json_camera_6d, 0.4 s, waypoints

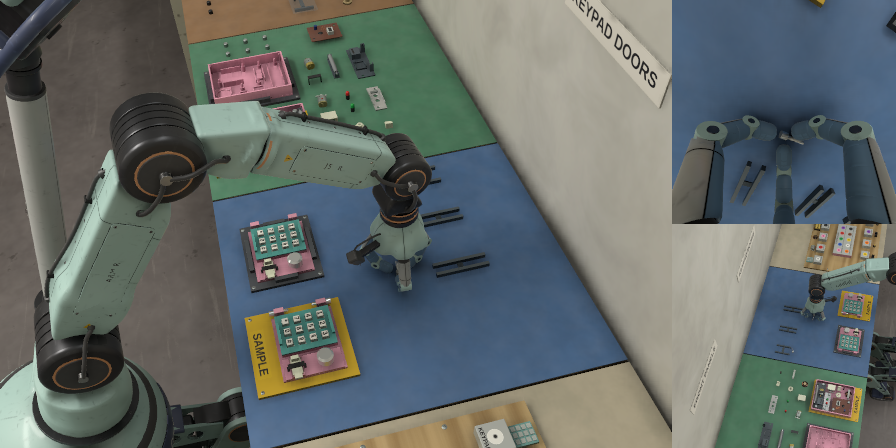R 107 85 1174, 6 66 74, -13 -73 67, 20, tips 0 -18 132, 16 9 133, -16 9 132. Base. Camera 936, -6 -67 -74
{"arm": {"position": [0.107, 0.085, 1.174], "rotation": [-0.989, 0.141, -0.044, -0.134, -0.734, 0.666], "gripper": 0.020, "thumb": [0.000, -0.018, 0.132], "index": [0.016, 0.009, 0.133], "middle": [-0.016, 0.009, 0.132]}, "base": [0.000, 0.000, 0.000]}

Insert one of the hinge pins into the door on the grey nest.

{"arm": {"position": [0.107, 0.086, 1.176], "rotation": [-0.989, 0.141, -0.043, -0.133, -0.734, 0.666], "gripper": 0.020, "thumb": [0.000, -0.018, 0.132], "index": [0.017, 0.009, 0.133], "middle": [-0.016, 0.010, 0.132]}, "base": [0.000, 0.000, 0.000]}
